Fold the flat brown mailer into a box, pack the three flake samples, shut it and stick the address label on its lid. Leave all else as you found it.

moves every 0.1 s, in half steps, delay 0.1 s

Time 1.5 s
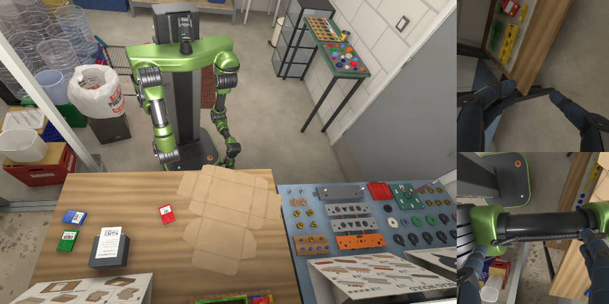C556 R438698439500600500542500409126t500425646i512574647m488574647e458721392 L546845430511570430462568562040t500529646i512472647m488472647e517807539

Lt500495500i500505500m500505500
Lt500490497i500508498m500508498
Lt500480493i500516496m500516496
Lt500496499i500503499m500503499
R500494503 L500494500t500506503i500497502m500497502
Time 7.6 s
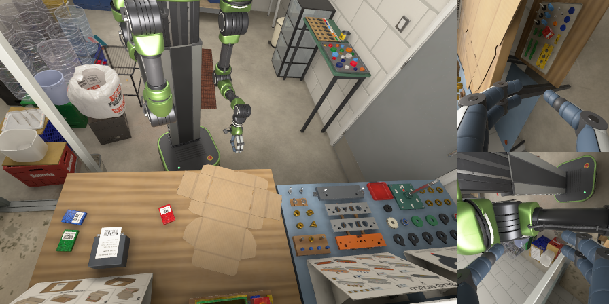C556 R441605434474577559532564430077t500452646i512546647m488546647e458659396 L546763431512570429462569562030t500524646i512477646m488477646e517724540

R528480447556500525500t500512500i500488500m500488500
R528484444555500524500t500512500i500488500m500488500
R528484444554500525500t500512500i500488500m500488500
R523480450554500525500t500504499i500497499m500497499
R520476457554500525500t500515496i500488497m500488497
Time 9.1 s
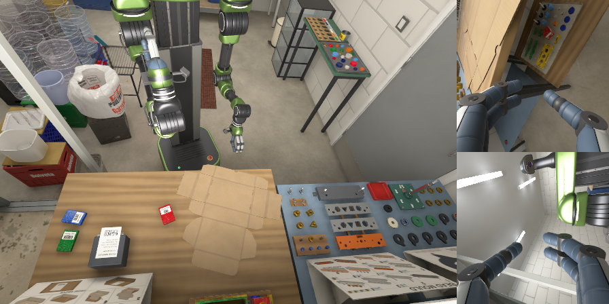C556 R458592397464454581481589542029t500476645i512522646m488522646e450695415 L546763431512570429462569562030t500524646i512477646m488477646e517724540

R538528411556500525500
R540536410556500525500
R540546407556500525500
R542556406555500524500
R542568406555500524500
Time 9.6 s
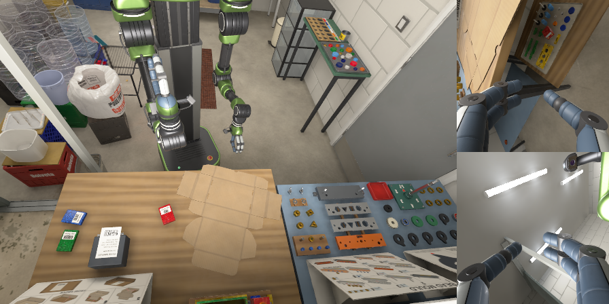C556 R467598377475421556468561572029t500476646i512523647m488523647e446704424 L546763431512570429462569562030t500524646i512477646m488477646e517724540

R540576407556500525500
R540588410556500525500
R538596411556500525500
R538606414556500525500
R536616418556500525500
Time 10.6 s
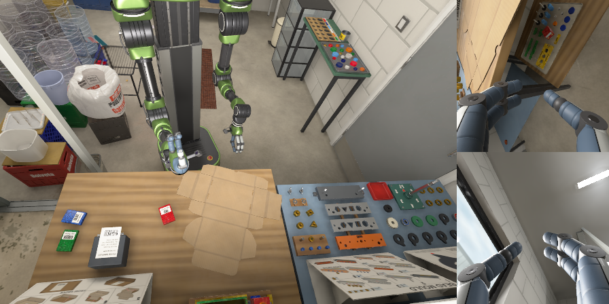C556 R484642340509402481460479589029t500476646i512523647m488523647e438717444 L546763431512570429462569562030t500524646i512477646m488477646e517724540

R516652461552500523500
R513652468550500523500
R512652473551500522500
R514644472552500523500
R514636469554500525500
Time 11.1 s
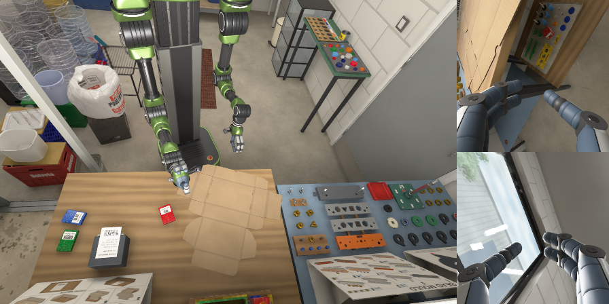C556 R487674331523418447467442575029t500476646i512523647m488523647e433721453 L546763431512570429462569562030t500524646i512477646m488477646e517724540

R512630473555500524500
R510630477556500525500
R506632488556500525500
R502626493554500525500
R500592500538500517500
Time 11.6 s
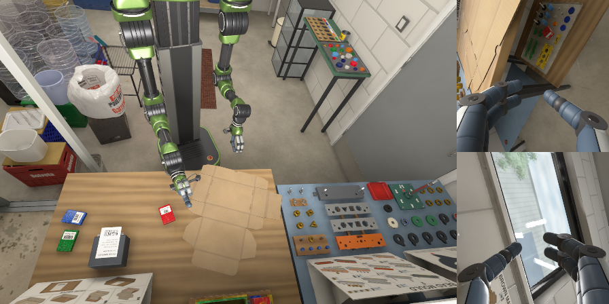C556 R490702325535450421480414546029t500476646i512523647m488523647e432722457 L546763431512570429462569562030t500524646i512477646m488477646e517724540

R498550501522500509500
hold
hold
hold
hold
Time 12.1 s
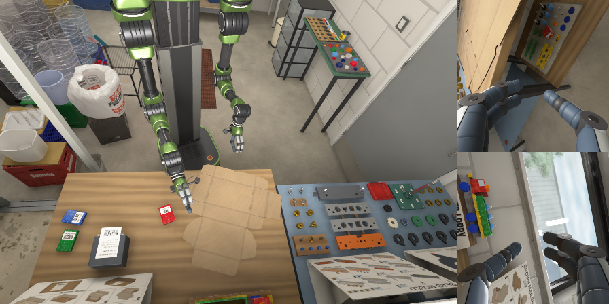C556 R490712325538463415485407534029t500476646i512523647m488523647e432722457 L546763431512570429462569562030t500524646i512477646m488477646e517724540

hold
hold
R500496503
hold
R500496503
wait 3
R500496503 L498496501
R500486503e500488500 L498488501e500488497
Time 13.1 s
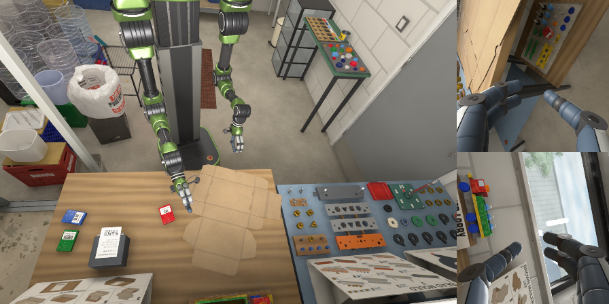C556 R490711325538463415485407534029t500476646i512523647m488523647e432722457 L546763431512570429462569562030t500524646i512477646m488477646e517724540

R500474503e500474500 L498474501e500476497
R498458501e502458499 L498460501e500460497
R498446501e500450497 L500448503e500452497
R498434501e500446497 L500434503e500448497
R500436503e500446497 L501436502e500446497
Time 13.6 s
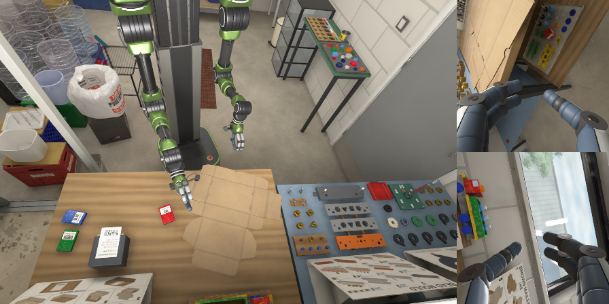C556 R490703325538463415485407534029t500476646i512523647m488523647e432715457 L546755431512570429462569562030t500524646i512477646m488477646e517716540

R500440503e502446499 L500440500e500446497
R500444503e502446499 L500444500e500446497
R498444501e502446499 L498444501e500446497
R498446501e502446499 L498446501e500446500
R498444501e502446499 L500446503e500446500
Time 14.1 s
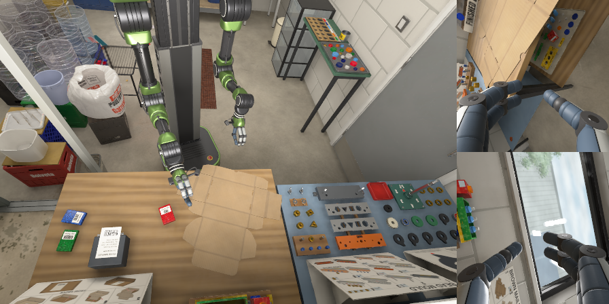C556 R490691325538463415485407534029t500476646i512523647m488523647e432704457 L546743431512570429462569562030t500524646i512477646m488477646e517705540

R500444503e502446499 L500446503e500446500
R500444503e502446499 L500444503e500446497
R500444503e502446499 L498444501e500446497
R500446503e502446499 L498446501e500446497
R500446503e502446499 L500446500e500446497
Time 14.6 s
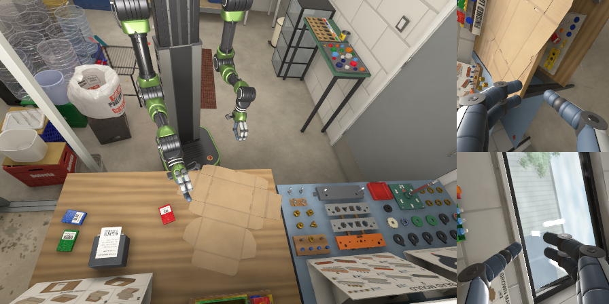C556 R490680325538463415485407534029t500476646i512523647m488523647e432693457 L546732431512570429462569562030t500524646i512477646m488477646e517694540

R498446501e502446499 L501446502e500446497
R498444501e502446499 L500446503e499446498
R498448501e502446499 L500448503e500446500
R500454503e500446500 L498456501e500446500
R500468503e500456500 L498468501e500456500
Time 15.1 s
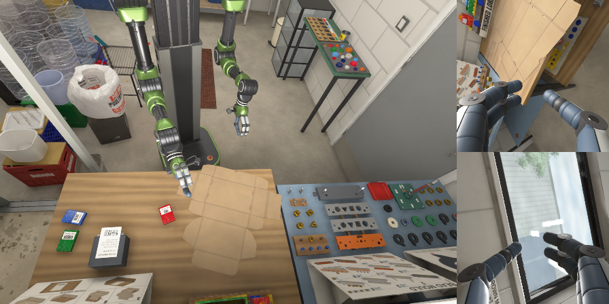C556 R490669325538463415485407534029t500476646i512523647m488523647e432682457 L546721431512570429462569562030t500524646i512477646m488477646e517683540

hold
hold
hold
hold
R517524512509494516500 L456512515497506492500
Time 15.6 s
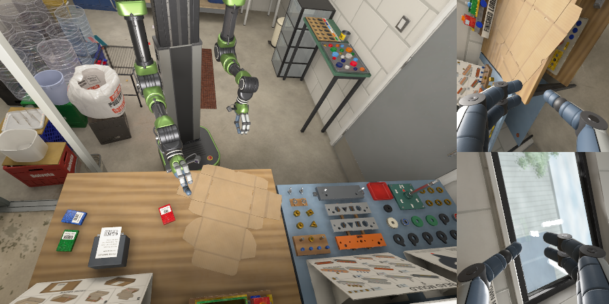C556 R490668325538463415485407534029t500476646i512523647m488523647e431678458 L546719431512570429462569562030t500524646i512477646m488477646e517680540

R534552522521486532500 L413528530495514484500
R548578534528480544500 L382540549493522478500
R551588542530476547500 L373540560491526474500
R549592548530472547500 L376536571485532474500
R547594552532470546500 L386530575482534476500
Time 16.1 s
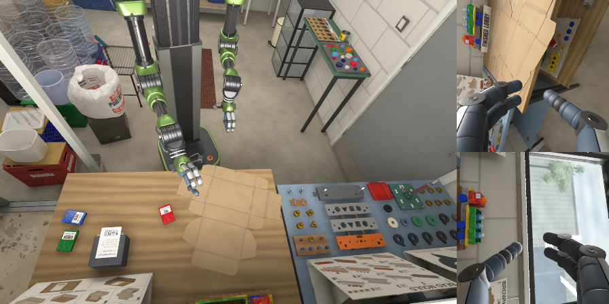C556 R499683331555490417508402517029t500476646i512523647m488523647e432678458 L524726440512565425481576562030t500524646i512477646m488477646e523676557

R543592560532468543500 L420518557485528484500
R539590568531466542500 L458508534
R534584575533464540500
R528580581532462539500 L494500505
R520574587533460538500
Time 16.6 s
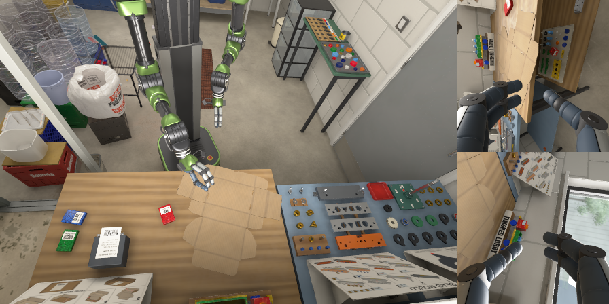C556 R507702345571526434535406500029t500476646i512523647m488523647e433678458 L515729447507559419494581559030t500524646i512477646m488477646e532672565

R518572594532460536500
R512564599534458535500
R508558604534458532500
R502552606534456529500
R499546608536456528500
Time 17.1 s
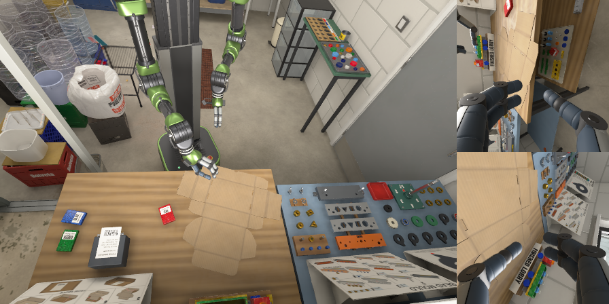C556 R510717366576556466557418493029t500476646i512523647m488523647e434678458 L514729447507559419494581559030t500524646i512477646m488477646e532672565

R494538612535454526500
R490530613536454525500
R484522615537454522500
R482514609537456520500
R484506579527468512500
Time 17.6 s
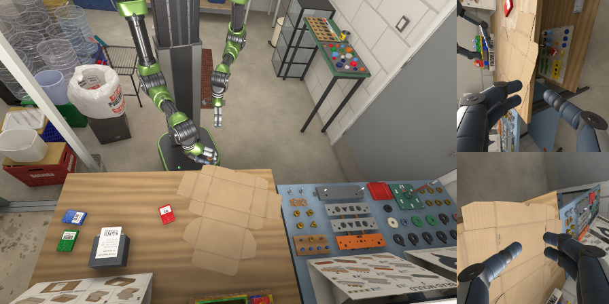C556 R508724390569572506573431495029t500476646i512523647m488523647e435678458 L514729447507559420494581559030t500524646i512477646m488477646e532672565

hold
R495500516
hold
hold
hold
hold
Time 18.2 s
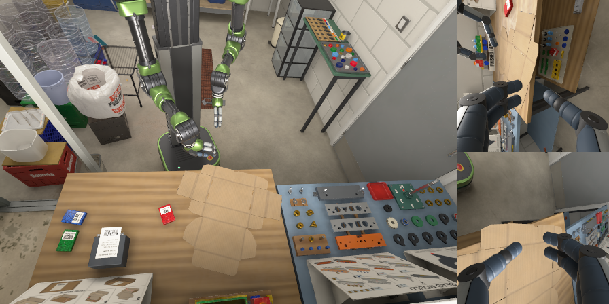C556 R507724396566573516575434497029t500476646i512523647m488523647e436678458 L514729447507559420494581559030t500524646i512477646m488477646e532672565

hold
R498500501 L497498502
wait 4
B505504496
B513512489
B523520481
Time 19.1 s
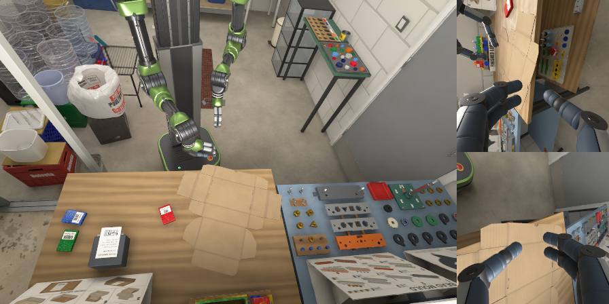C556 R507724394567573515574433496029t500476646i512523647m488523647e438678457 L515728445506559419496581559030t500524646i512477646m488477646e536672562

B531527474
B539533468
B544538464
B547540461
B548541460
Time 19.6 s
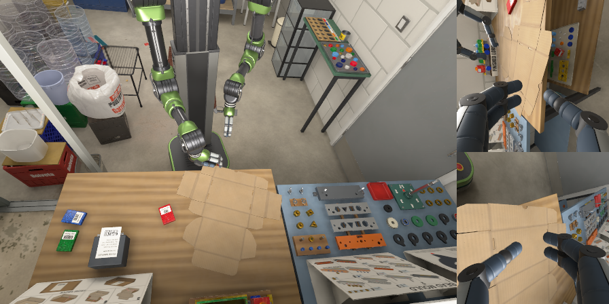C556 R517724377568573507574434486029t500476646i512523647m488523647e456678449 L532729427495559419502581559030t500524646i512477646m488477646e566672541

B547540460
B544537463
B539533467
B533528472
B525522478
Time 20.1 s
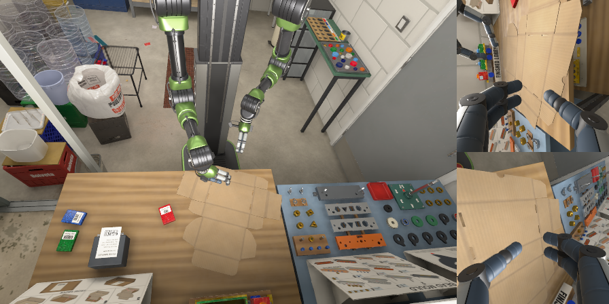C556 R525725359568574498571434477029t500476646i512523647m488523647e470678439 L545729406485559421510581558030t500524646i512477646m488477646e591672518

B516514486
B507506494
hold
hold
hold
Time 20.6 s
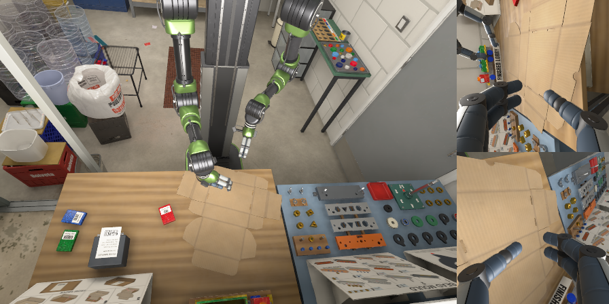C556 R525724354568573496570433475029t500476646i512523647m488523647e476678435 L547728401483559421512581558030t500524646i512477646m488477646e600672508

hold
hold
hold
hold
hold
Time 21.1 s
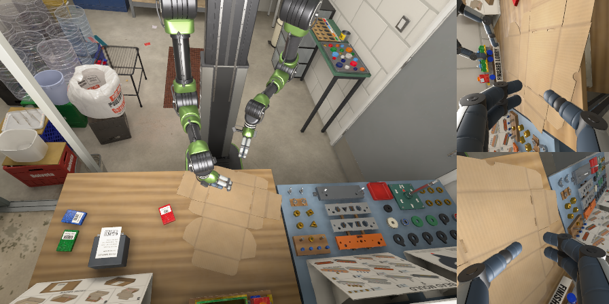C556 R526725354568573496570434475029t500476646i512523647m488523647e476678434 L548729400483559421512581558030t500524646i512477646m488477646e600672508

hold
hold
hold
hold
R504536502 L491518502
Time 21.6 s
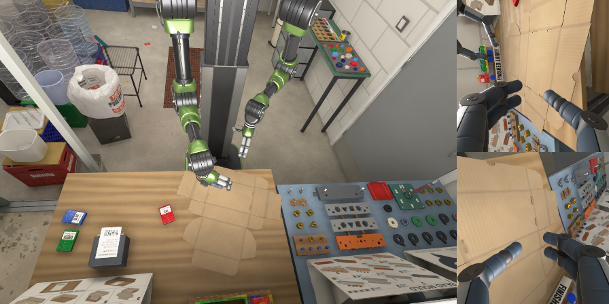C556 R525725354568573496570434475029t500476646i512523647m488523647e476678434 L547729401483559421512581558030t500524646i512477646m488477646e600672508

R508574501500498500500 L482536506
R511604502 L475550506
R511614502 L472554506
R508616501 L474556505
R504612502 L474558505500500500500
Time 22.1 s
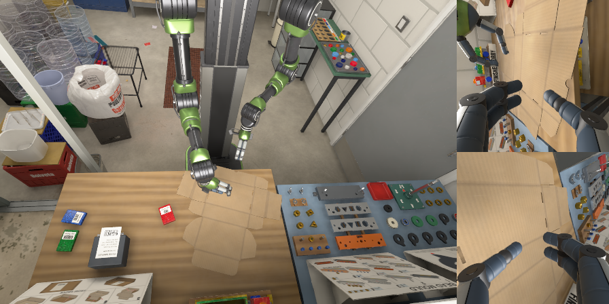C556 R528744354568573497570434475029t500476646i512523647m488523647e477677433 L543738401483559421512581558030t500524646i512477646m488477646e601674503

R502588503498500501500 L476558505
R500560503 L480560507
R500538503 L486560505
R500528503 L491558504500500500500
R500518503 L495542504
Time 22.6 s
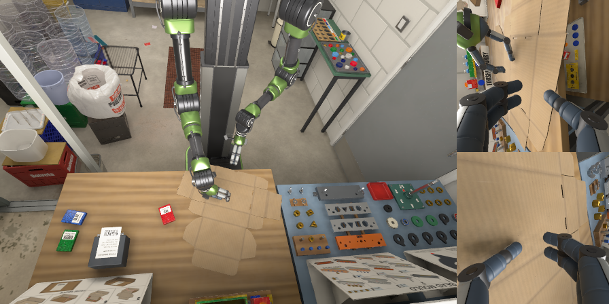C556 R528757354568573497571434476027t500479645i512523647m488523647e478676429 L540750402483559421512581558030t500524646i512477646m488477646e600675498

R500512503
Rt500494502
Rt500492502
Rt500490503
Rt500489503
Rt500488504
Rt500487504
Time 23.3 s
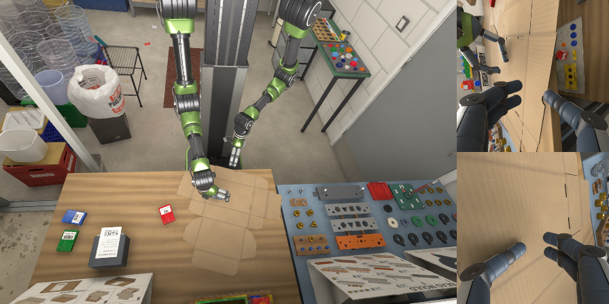C556 R527758354567574496571434476024t500482643i512523647m488523647e478676429 L539753402483559421512581558030t500524646i512477646m488477646e599676497

Rt500485504 L502500499
Rt500485504
Rt500484504
Rt500483504
Rt500482504
Rt500481504
Rt500481504
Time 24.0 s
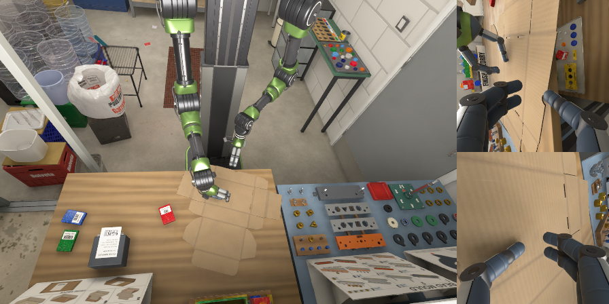C556 R528757354567574496571434476025t500480645i512523647m488523647e478676429 L539753402483559421512581558030t500524646i512477646m488477646e599676497

R501514502t500480503 L500508497
R501524502t500479503 L498522494499498498500
R501532502 L497528490
R501538502t500477504 L495522484
R504538505t500474505 L496512475
R506536511t500471506 L496504471
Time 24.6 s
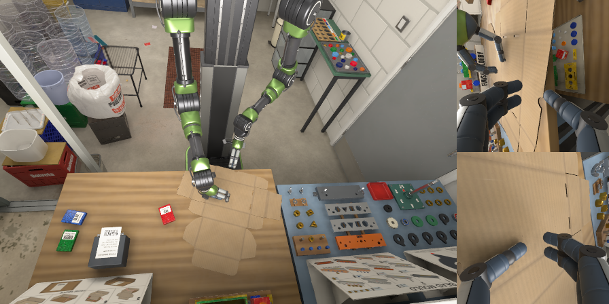C556 R527758354567574496571434476021t500484642i512523647m488523647e478676428 L539757401484558420512581557030t500524646i512477646m488477646e596677495

R509532518t500468506 L497500472
R511532524t500465506 L498496477
R512532529t500463506 L496484475
Rt500462506 L496474471
Rt500461506 L496468471
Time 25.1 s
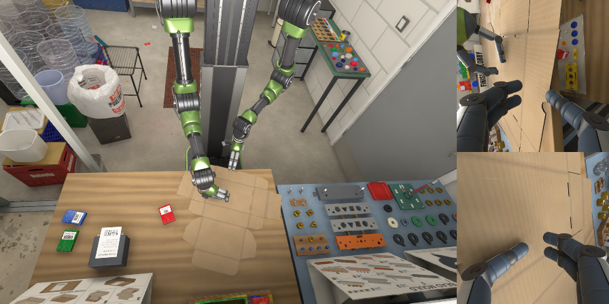C556 R527759355567574494571434477020t500485642i512523647m488523647e478677431 L538756398485560421512580558035t500529646i512477646m488477646e595678494

Rt500460505 L496470475t500491498
Rt500459505 L497472480t500486497
Rt500459505 L498474481496500501500t500482497
Rt500459504 L497474480t500482497
L498470477t500481497
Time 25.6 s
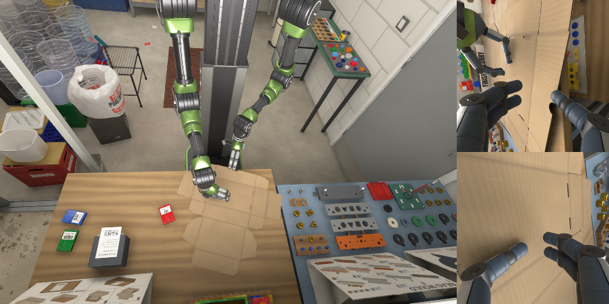C556 R528758355567574494572434478021t500484642i512523647m488523647e478677431 L538751396484561422512579559039t500533646i512477646m488477646e594677494

R506532521 L496466471t500480496
R505530516 L493466460t500480496
R504526512t500460504 L492468449t500483496
R500522507 L489474438t500490498
R500518503 L489480436t500505502
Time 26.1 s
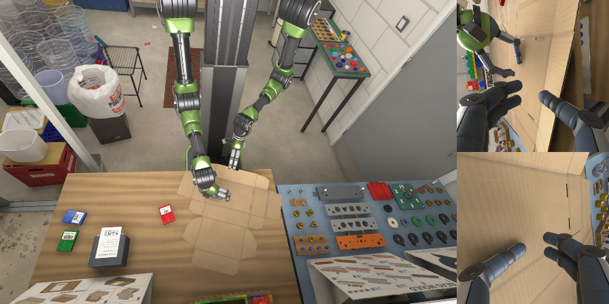C556 R528758354567574495571434478023t500482643i512523647m488523647e478677430 L537745391484559421512580558018t500512642i512477646m488477646e592678492

R499514498 L486484428t500511503
R498512497t500462504 L484492419504500499500t500512503
L482502413510500497500
L481518412519500496500
L482536419525500494500
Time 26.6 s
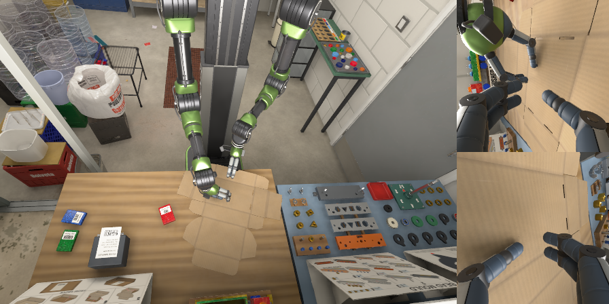C556 R529757354568574496571434476028t500478644i512523647m488523647e478676429 L534743376485561423512579560029t500523645i512477646m488477646e582681479

R494520499 L488540437524500495500t500501500
L492528463
L500506497
L506482535
Rt500466503 L511472562496500501500
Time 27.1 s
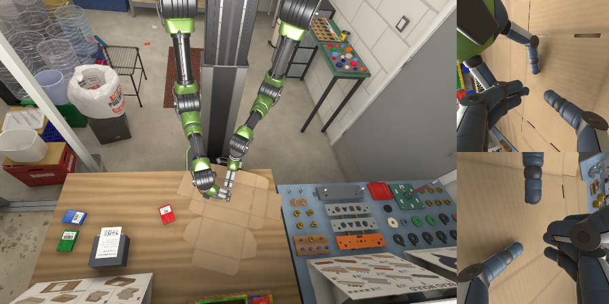C556 R529757354568573497571433476028t500478644i512523647m488523647e478676429 L532748367486570430514571569030t500524645i512477646m488477646e576681469

L514478579491500502500
L516492585487500502500
L519510588488500504500
L524516569498500501500
L532514536518500497500
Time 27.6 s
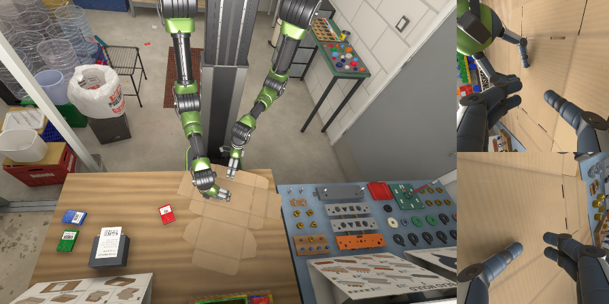C556 R529757354568573496571433476028t500477644i512523647m488523647e478676429 L536745384485566426513576564030t500524645i512477646m488477646e587680487

L538508501535500494500
L542504483546500491500
Rt500467502 L545504476550500490500
L546504475550500490500
L544516475547500490500
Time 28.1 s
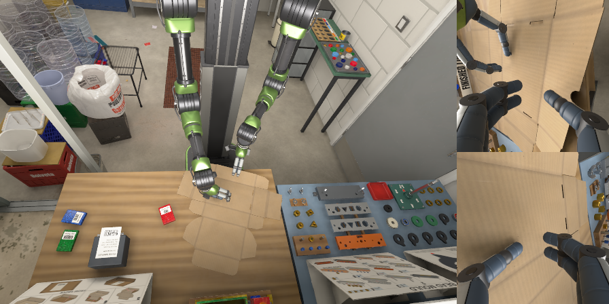C556 R529757354568573496571433476028t500477645i512523647m488523647e478676429 L544747385489583445517556581030t500524645i512477646m488477646e581681478

L538534474543500490500
L529540478531498492500
L516530485519498496500
Rt500467503
hold
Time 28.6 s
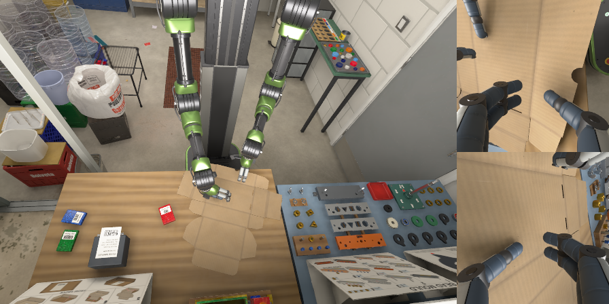C556 R529757354568573497571433476028t500477644i512523647m488523647e478676429 L551753382493594466518535592030t500524645i512477646m488477646e576681466

hold
Rt500467503
hold
hold
L498502497
L496502495
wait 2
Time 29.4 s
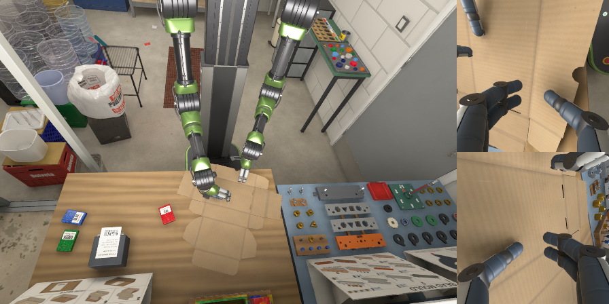C556 R528757354568573497571433476028t500478645i512523647m488523647e478676429 L551753382493594466518534592030t500524645i512477646m488477646e576681465

hold
L486498518482502503500
L473492540463502508500
Rt500466502 L464488559450502510500
L462484566444500512500
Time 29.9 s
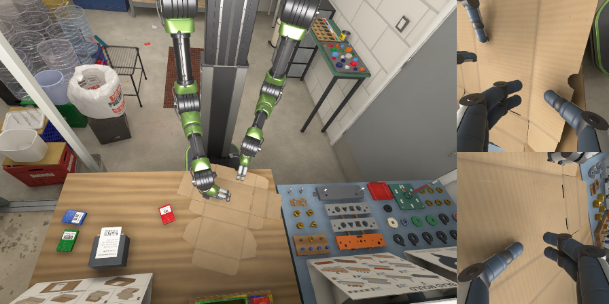C556 R528757354568573497571433476027t500478645i512523647m488523647e478676429 L548752387491587452518549586030t500524645i512477646m488477646e580681477

L461484564442500513500
L462488563444502512500
L466512555451502512500
L474538545463502510500
L481548524476502508500
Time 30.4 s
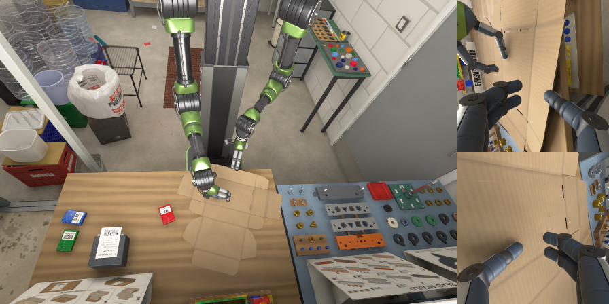C556 R529757354568573496571433476028t500478645i512523647m488523647e478676429 L540752398485563424513577562030t500524645i512477646m488477646e595677496

L489542506
L493526488
L492514476
L492506469
L492500466
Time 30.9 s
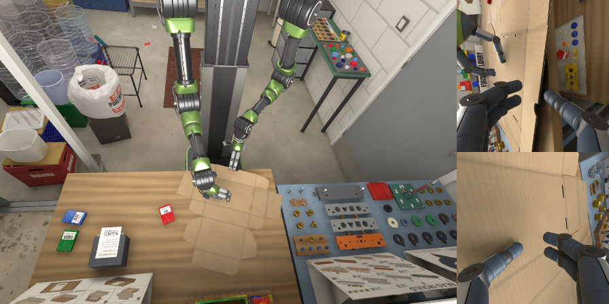C556 R529757354568573496571433476028t500478645i512523647m488523647e478676429 L539757397483559421512581557029t500523645i512477646m488477646e594677494

L493492470
L496482478
L494472482
L494464479
L494460475t500499500
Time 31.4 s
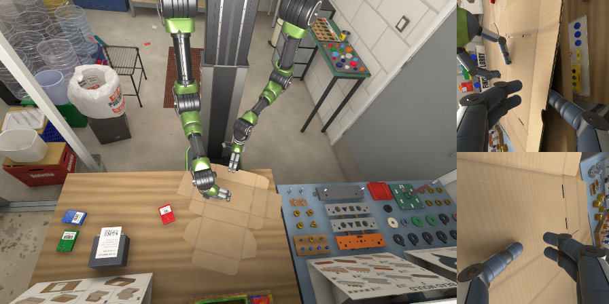C556 R529757354568573496571433476028t500478645i512523647m488523647e478676429 L538753393483559421512581558032t500526646i512477646m488477646e593678493

Rt500466502 L492454466t500498500
L489456456
L485460444t500494499
L485468434
L484478425503500498500t500492498
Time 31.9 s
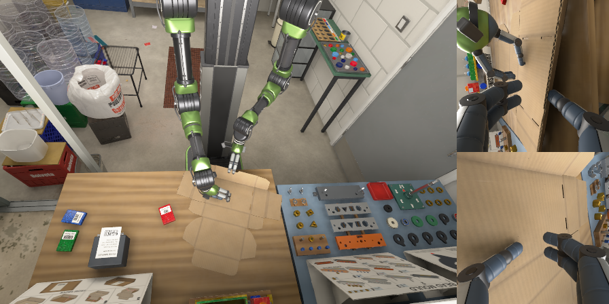C556 R528757354568573496571433476028t500477645i512523647m488523647e478676429 L536745387483559421512581558034t500529646i512477646m488477646e590679491

L483494420509500498500t500492498
L480506417513500498500t500492498
L480522417519500496500t500491498
L482532423524500495500
L487528442
